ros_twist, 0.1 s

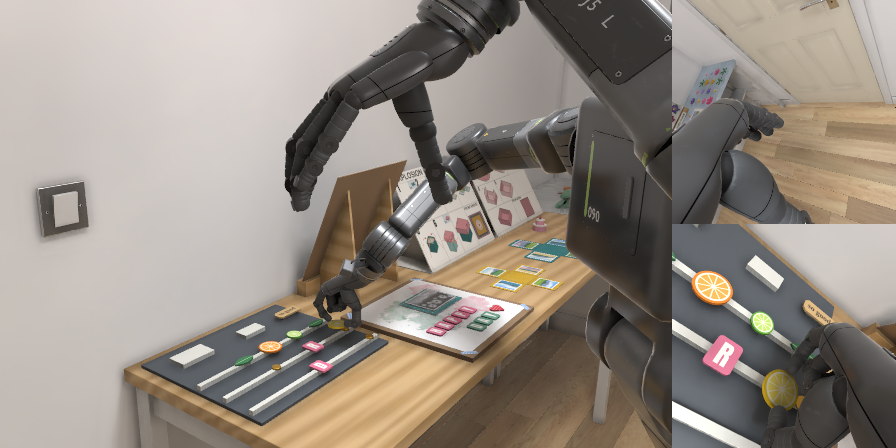R 412 -424 48, 0 1 -100, 77 -64 0, 21, tips 17 22 107, 17 71 108, 6 45 63, -10 43 56, -22 42 51. L 419 284 494, 0 0 -100, -100 0 0, 96, tips 15 12 123, 21 -106 124, 4 -106 125, -13 -107 122, -28 -104 102. Base. Camera 473 798 609, -4 -96 -27, -100 4 0

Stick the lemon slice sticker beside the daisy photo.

right_twist: {linear: {x: -0.199, y: -0.124, z: -0.003}, angular: {x: 0.00, y: 0.00, z: 0.00}}
right_gripper: {position: 0.006}
right_thumb: {thumb_x: 0.000, thumb_y: 0.000, thumb_z: 0.000}
right_index: {index_x: 0.000, index_y: 0.000, index_z: 0.000}
right_middle: {middle_x: 0.000, middle_y: 0.000, middle_z: 0.000}
right_ring: {ring_x: 0.000, ring_y: 0.000, ring_z: 0.000}
right_little: {little_x: 0.000, little_y: 0.000, little_z: 0.000}
left_twist: {linear: {x: -0.004, y: -0.002, z: 0.002}, angular: {x: 0.00, y: 0.00, z: 0.00}}
left_gripper: {position: 0.096}
left_thumb: {thumb_x: 0.000, thumb_y: 0.000, thumb_z: 0.000}
left_index: {index_x: 0.000, index_y: 0.000, index_z: 0.000}
left_middle: {middle_x: 0.000, middle_y: 0.000, middle_z: 0.000}
left_ring: {ring_x: 0.000, ring_y: 0.000, ring_z: 0.000}
left_little: {little_x: 0.000, little_y: 0.000, little_z: 0.000}
cmd_vel: {linear: {x: 0.000, y: 0.000}, angular: {z: 0.00}}
